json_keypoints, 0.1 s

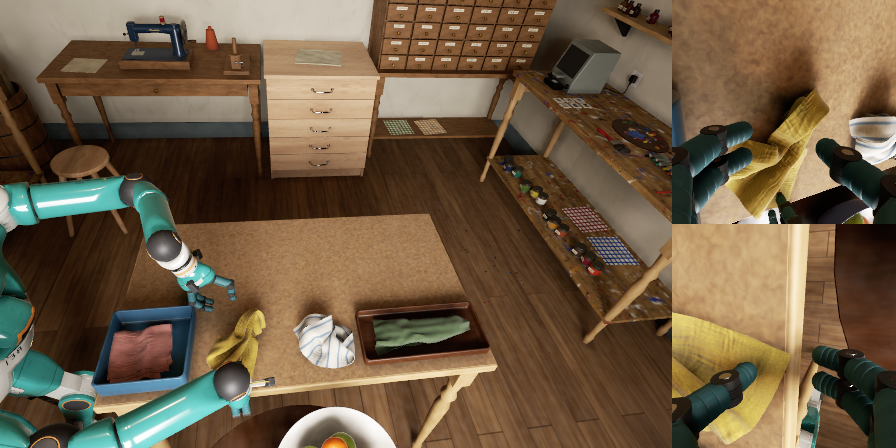R 653 -133 5, -2 33 -94, 8 -94 -33, 43, tips 0 -30 145, 12 30 146, -12 30 146. L 600 66 113, 41 -2 -91, 91 1 41, 50, tips 0 34 145, 12 -33 147, -12 -33 146. Base. Camera 764 -577 1000, 14 71 -69, 99 -13 7
{"right": {"points": [655.3, -172.4, 118.4, 650.0, -103.0, 15.7, 655.3, -162.1, -5.2], "thumb": [0.0, -30.1, 145.0], "index": [11.5, 29.9, 146.1], "middle": [-11.5, 29.9, 146.3]}, "left": {"points": [551.8, 68.3, 222.7, 632.3, 66.5, 127.1, 568.6, 66.1, 98.9], "thumb": [0.0, 34.0, 145.1], "index": [11.5, -32.6, 146.5], "middle": [-11.5, -32.9, 146.4]}, "base": [0.0, 0.0, 0.000]}

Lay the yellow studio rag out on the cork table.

{"right": {"points": [656.1, -178.2, 116.2, 650.4, -109.2, 14.3, 655.0, -160.6, -5.7], "thumb": [0.0, -23.3, 144.0], "index": [11.5, 24.4, 145.7], "middle": [-11.5, 24.4, 145.9]}, "left": {"points": [551.8, 68.2, 222.7, 632.2, 66.5, 127.1, 568.7, 66.0, 98.9], "thumb": [0.0, 34.1, 145.0], "index": [11.5, -32.4, 146.5], "middle": [-11.5, -32.8, 146.4]}, "base": [0.2, 0.0, 0.000]}
